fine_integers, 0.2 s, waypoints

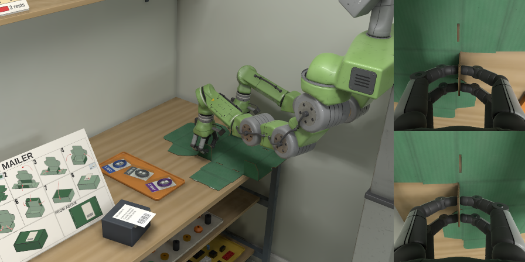R 637 -241 38, 7 7 -99, -1 100 7, 0, tips 18 -7 130, 18 7 130, -18 7 130, -18 -8 131. L 637 -11 38, 7 -7 -99, 1 100 -7, 0, tips 18 6 130, 18 -7 131, -18 -7 130, -18 7 130. Base. Camera -438 1439 1091, 54 -70 -47, -78 -62 3
63730,-24094,3777,-68,30662,1097,0,1842,-727,13025,1842,695,13043,-1842,674,13044,-1842,-751,13057,63701,-1052,3822,38,30691,-1139,0,1840,646,13033,1842,-737,13064,-1842,-717,13040,-1842,708,13029,0,0,0

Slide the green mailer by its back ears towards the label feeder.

61909,-21936,3814,-80,30692,1112,0,1842,1073,11525,1842,-2205,10543,-1842,-2226,10544,-1842,2149,10557,61802,1214,3874,-3,30724,-1118,27,1840,-1054,11533,1842,2163,10564,-1842,2134,10481,-1842,-2092,10629,-7,-4,-2
